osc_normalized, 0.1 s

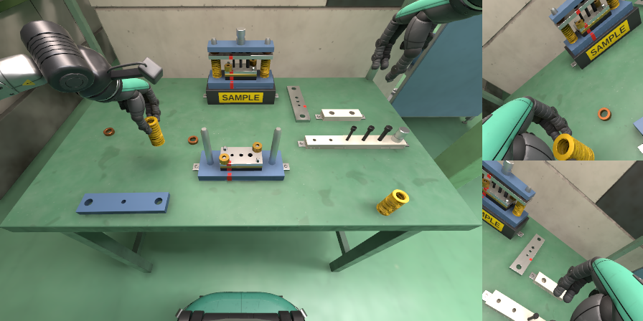R 525 -285 267, 1 0 -100, 100 -1 1, 30, tips 15 25 124, 24 69 126, 6 70 125, -10 40 66, -21 39 59. L 497 212 152, 0 0 -100, -100 0 0, 25, tips 15 -26 124, 24 -67 126, 6 -66 125, -10 -41 58, -21 -40 53. Base. Head 0 44. Camera 137 0 465, 62 0 -78, 0 -100 0

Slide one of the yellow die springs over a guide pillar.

[0.000, 0.000, 0.000, 0.000, 0.000, 0.000, 0.38, 0.000, 0.000, 0.000, 0.000, 0.000, 0.000, 0.000, 0.000, 0.000, 0.000, 0.000, 0.000, 0.000, 0.000, 0.000, -0.018, -0.122, 0.097, 0.007, 0.005, 0.001, 0.78, 0.000, 0.000, 0.000, 0.000, 0.000, 0.000, 0.000, 0.000, 0.000, 0.001, -0.005, -0.006, 0.000, 0.000, 0.000, 0.000, 0.000, 0.000, 0.000, 0.000]
